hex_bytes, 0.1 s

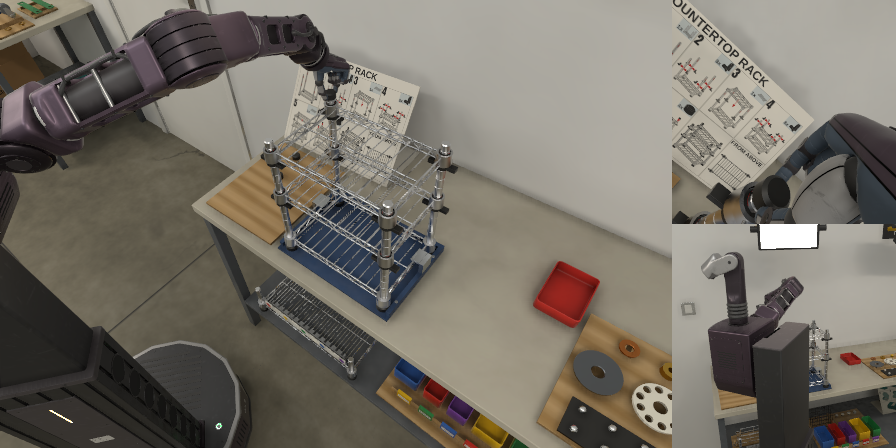R -46 557 862, 0 100 0, 63 0 77, 13, tips 13 21 104, 13 56 105, 5 38 53, -9 35 47, -18 35 43. Base. Camera 934, -5 76 64, 100 6 0

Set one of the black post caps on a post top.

800800800800800800D5D8007D88067FF827806800800800800800800800800800800800800
